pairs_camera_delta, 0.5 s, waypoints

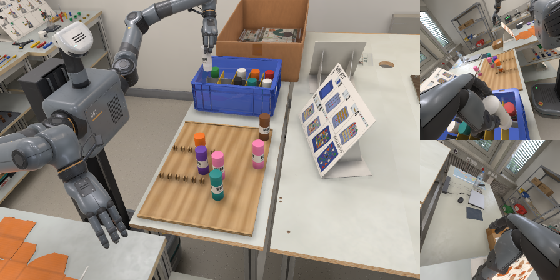R -249 195 848, 8 77 64, 63 46 -63, 96, tips 17 -13 122, 29 106 123, 6 107 125, -18 107 121. L -18 -435 1645, -9 80 59, -22 -59 77, 36, tips 16 -19 124, 26 -72 125, 6 -71 124, -13 -42 57. Camera 1895, -8 -77 -63

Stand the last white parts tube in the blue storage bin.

R: position x=+0 y=+0 z=+0 thumb thumb_x=+0 thumb_y=+0 thumb_z=+0 | L: position x=+12 y=+33 z=+57 rotation rx=+0.9 ry=-1.8 rz=-1.9 grip=-15 thumb thumb_x=+2 thumb_y=-21 thumb_z=-5 index index_x=-1 index_y=+12 index_z=-2 middle middle_x=+0 middle_y=+10 middle_z=-3 ring ring_x=+0 ring_y=+1 ring_z=+0
